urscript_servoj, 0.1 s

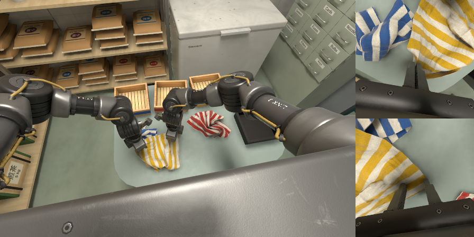R joints 59 3 -108 65 -60 -20 87, 454 -56 14, 0 0 -100, 91 -42 0, 40. L joints 71 12 -121 93 -56 -20 105, 410 116 64, 0 0 -100, -91 -42 0, 3. Torso joints 931. Camera 114 -12 809, 48 -9 -87, -18 -98 0
servoj([1.0381, 0.0476, -1.8833, 1.1309, -1.0434, -0.3434, 1.5135]) # right
rq_move(163) # right
servoj([1.2368, 0.2088, -2.1122, 1.6217, -0.9705, -0.3535, 1.8272]) # left
rq_move(249) # left
set_torso([0.931])

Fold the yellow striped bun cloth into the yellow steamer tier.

servoj([1.0339, 0.0445, -1.8862, 1.1200, -1.0370, -0.3414, 1.5067]) # right
rq_move(187) # right
servoj([1.2372, 0.2086, -2.1121, 1.6201, -0.9704, -0.3513, 1.8253]) # left
rq_move(255) # left
